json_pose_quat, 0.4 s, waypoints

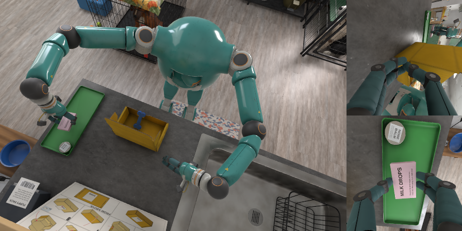R 538 -459 67, 10 1 -100, 6 -100 0, 47, tips 0 -32 146, 12 32 147, -12 32 147. L 589 17 88, -26 -80 -53, -17 -50 85, 0, tips 0 5 144, 12 -3 146, -12 -3 146. Base. Camera 709 18 829, -40 -3 -92, -25 97 8
{"right": {"position": [0.538, -0.459, 0.067], "rotation": [0.003, -0.998, -0.028, -0.048], "gripper": 0.047, "thumb": [0.000, -0.032, 0.146], "index": [0.012, 0.032, 0.147], "middle": [-0.012, 0.032, 0.147]}, "left": {"position": [0.589, 0.017, 0.088], "rotation": [0.477, 0.864, -0.140, -0.075], "gripper": 0.000, "thumb": [0.000, 0.005, 0.144], "index": [0.012, -0.003, 0.146], "middle": [-0.012, -0.003, 0.146]}, "base": [0.000, 0.000, 0.000]}

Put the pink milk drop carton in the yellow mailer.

{"right": {"position": [0.472, -0.364, 0.092], "rotation": [0.008, -0.992, -0.114, -0.045], "gripper": 0.030, "thumb": [0.000, -0.019, 0.142], "index": [0.012, 0.021, 0.145], "middle": [-0.012, 0.024, 0.145]}, "left": {"thumb": [0.000, 0.003, 0.144], "index": [0.012, -0.001, 0.145], "middle": [-0.012, -0.001, 0.145]}}
